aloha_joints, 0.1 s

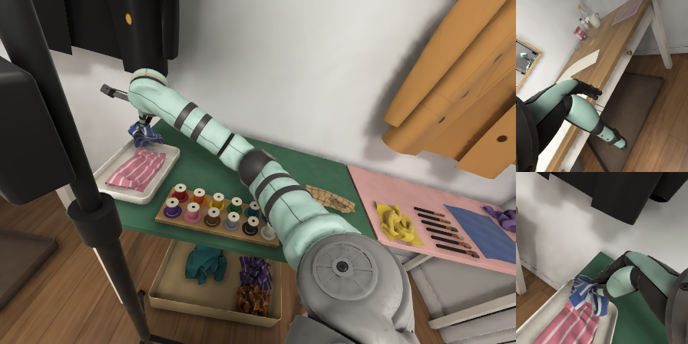R joints 71 53 -26 75 56 -97 110, 748 -369 136, 33 14 -93, 58 -81 9, 0, tips 12 30 105, 18 40 105, 5 40 105. L joints 90 63 -55 95 88 -97 90, 666 220 168, 0 0 -100, -99 -16 0, 81, tips 13 10 103, 18 -89 104, 3 -89 105. Torso joints 111. Base. Head -55 30. Camera 213 -75 498, 31 -71 -63, -78 -57 26
[1.575, 1.104, -0.966, 1.659, 1.529, -1.700, 1.576, 1.00, 0.013, 0.010, 0.103, 0.018, -0.089, 0.104, 0.003, -0.089, 0.105, 1.245, 0.918, -0.458, 1.304, 0.979, -1.694, 1.926, 0.00, 0.012, 0.030, 0.105, 0.018, 0.040, 0.105, 0.005, 0.040, 0.105, 0.111, 0.000, 0.000, 0.000, -0.961, 0.523]

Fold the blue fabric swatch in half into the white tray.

[1.575, 1.104, -0.966, 1.659, 1.529, -1.701, 1.576, 1.00, 0.013, 0.010, 0.103, 0.018, -0.089, 0.104, 0.003, -0.089, 0.105, 1.226, 0.900, -0.460, 1.346, 0.995, -1.750, 1.972, 0.00, 0.016, 0.060, 0.091, 0.016, 0.023, 0.095, 0.004, 0.032, 0.100, 0.111, 0.000, 0.000, 0.000, -0.961, 0.523]
